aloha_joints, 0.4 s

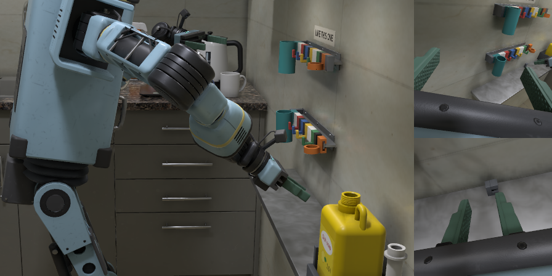R joints 84 74 -116 118 -7 -53 -71, 458 -423 93, 79 -18 -58, -22 -98 1, 34. L joints 21 39 13 121 -82 58 -40, 456 264 370, 59 -80 -7, -80 -59 -9, 110. Torso joints 503. Base. Camera -166 -1626 572, 30 92 -25, 95 -30 2
[0.363, 0.675, 0.225, 2.113, -1.436, 1.011, -0.703, 1.00, 1.465, 1.299, -2.029, 2.051, -0.114, -0.923, -1.243, 0.31, 0.503, 0.000, 0.000, 0.000]

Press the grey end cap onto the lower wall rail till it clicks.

[0.362, 0.675, 0.226, 2.114, -1.435, 1.011, -0.703, 1.00, 1.418, 1.203, -2.011, 1.823, -0.141, -0.795, -1.175, 0.31, 0.503, 0.000, 0.000, 0.000]
